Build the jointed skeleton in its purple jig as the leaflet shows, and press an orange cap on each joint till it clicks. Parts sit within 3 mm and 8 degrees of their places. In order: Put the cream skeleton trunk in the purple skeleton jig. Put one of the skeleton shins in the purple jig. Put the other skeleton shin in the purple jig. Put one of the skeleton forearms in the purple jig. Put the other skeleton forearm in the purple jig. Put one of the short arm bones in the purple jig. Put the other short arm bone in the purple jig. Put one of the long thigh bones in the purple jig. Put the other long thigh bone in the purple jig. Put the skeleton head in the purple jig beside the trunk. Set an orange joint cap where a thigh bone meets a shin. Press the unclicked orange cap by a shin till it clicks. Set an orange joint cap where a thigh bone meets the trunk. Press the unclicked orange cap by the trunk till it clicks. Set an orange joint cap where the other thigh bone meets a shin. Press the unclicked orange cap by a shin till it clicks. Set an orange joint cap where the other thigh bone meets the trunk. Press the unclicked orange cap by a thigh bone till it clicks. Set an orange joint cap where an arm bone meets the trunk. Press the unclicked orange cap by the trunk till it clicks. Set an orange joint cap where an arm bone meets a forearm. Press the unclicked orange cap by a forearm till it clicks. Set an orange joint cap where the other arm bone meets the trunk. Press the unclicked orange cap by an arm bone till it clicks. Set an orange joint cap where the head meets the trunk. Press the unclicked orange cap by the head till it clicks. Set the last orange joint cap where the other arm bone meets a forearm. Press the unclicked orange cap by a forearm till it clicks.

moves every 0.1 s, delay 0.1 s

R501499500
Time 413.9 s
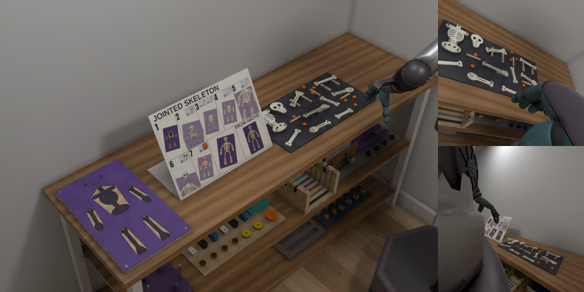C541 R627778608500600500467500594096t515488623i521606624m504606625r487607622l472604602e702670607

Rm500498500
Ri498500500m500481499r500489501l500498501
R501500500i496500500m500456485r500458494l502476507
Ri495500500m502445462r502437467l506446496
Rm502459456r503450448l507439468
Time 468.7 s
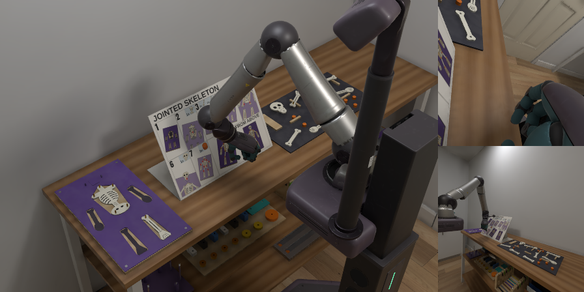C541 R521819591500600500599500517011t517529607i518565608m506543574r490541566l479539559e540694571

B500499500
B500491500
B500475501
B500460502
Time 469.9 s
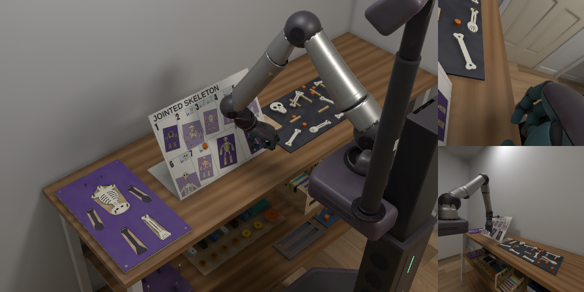C541 R538819604501600500598499518011t517529607i518565608m506543574r490541566l479539559e558694585

hold
hold
hold
hold
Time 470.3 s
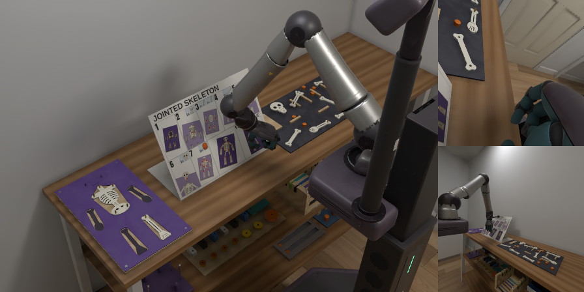C541 R538819605500600500598500518011t517529607i518565608m506543574r490541566l479539559e557694585

R508499504
R516500509500501500500
R530500519501503501500
R541500528502506501500
R549501538502509501500
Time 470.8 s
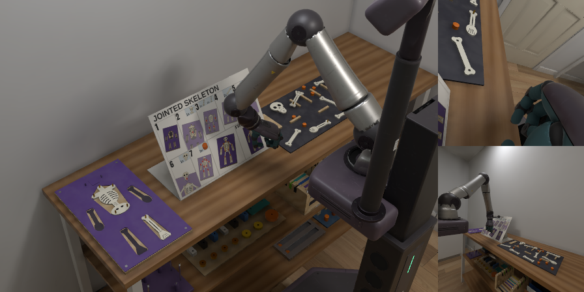C541 R542819607500600500599500517011t517529607i518565608m506543574r490541566l479539559e559693586

R552501545503511501500
R552503552503512501500e521499520
R549503557503512502500e519503522
R544504561503512501500
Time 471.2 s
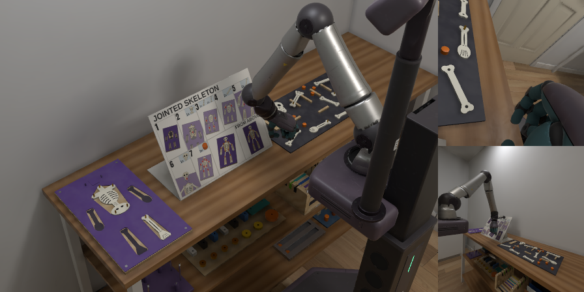C541 R558820621499600503600501506011t517529607i518565608m506543574r490541566l479539559e567692592

R538505565504512501500
R532506568504512501500
R526507571504512501500
R520507572504512501500
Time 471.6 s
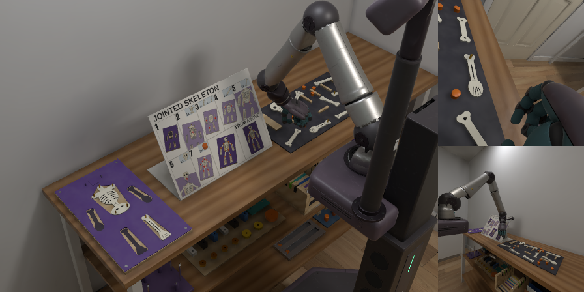C541 R570821642498600506600502492011t517529607i518565608m506543574r490541566l479539559e572695601

R515508573504512501500e514535538
R509508573504512500500e513541539
R505509574504512500500e515547540
R501509573505512500500e514552538
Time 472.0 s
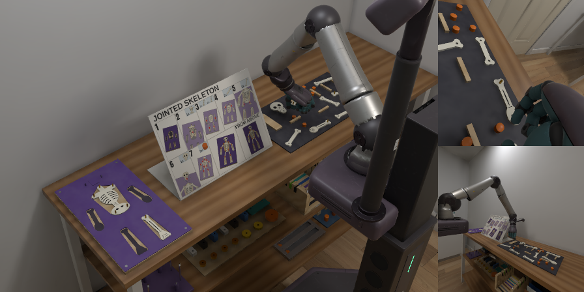C541 R575824665499599510598503479011t517529607i518565608m506543574r490541566l479539559e576706613

R499509570505511501500e514557536
R499508563504510501500e512558530
R499506553503508501500e507555524
R499504541
